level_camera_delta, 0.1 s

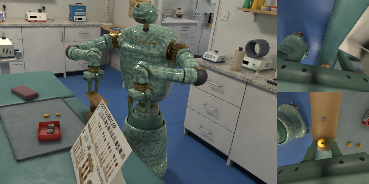R -216 586 1430, -1 100 0, -68 -1 -74, 35. L 48 567 1158, 1 100 -1, -82 0 -57, 88. Base. Camera 1463, 3 37 93, 100 -8 0

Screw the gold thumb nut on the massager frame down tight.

R500501499500501500481 L500500500 B500500500
